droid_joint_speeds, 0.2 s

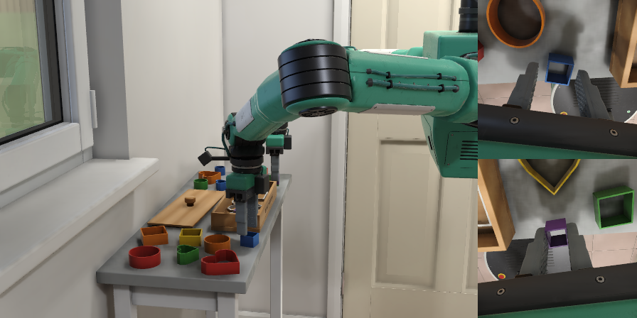R joints 88 47 -101 114 -96 79 -119, 520 -204 44, 0 0 -100, 11 -99 0, 22. L joints 102 45 -118 113 90 -68 52, 523 215 44, 0 0 -100, -24 -97 0, 43. Torso joints 558. Base. Camera 296 1447 484, 19 -96 -23, -98 -19 -1

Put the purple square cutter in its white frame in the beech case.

[0.17, -0.26, 0.19, -0.11, 0.25, 0.22, 0.23, 0.88, 0.00, 0.00, 0.00, 0.00, 0.00, 0.00, -0.01, 0.61, -0.001, 0.000, 0.000, 0.00]
